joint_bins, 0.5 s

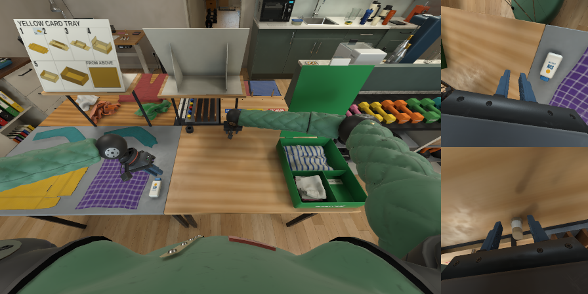R joints 68 33 -94 97 47 -70 74, 810 -71 54, 37 0 -93, 0 100 0, 54. L joints 33 80 -58 140 80 -59 54, 442 281 180, 0 -43 -90, 0 90 -43, 20. Torso joints 831. Base. Head 0 52. Camera 137 4 763, 61 0 -79, 0 -100 0

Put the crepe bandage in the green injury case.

127 117 129 98 134 141 113 124 128 128 128 128 128 128 128 46 128 128 128 128 128 128
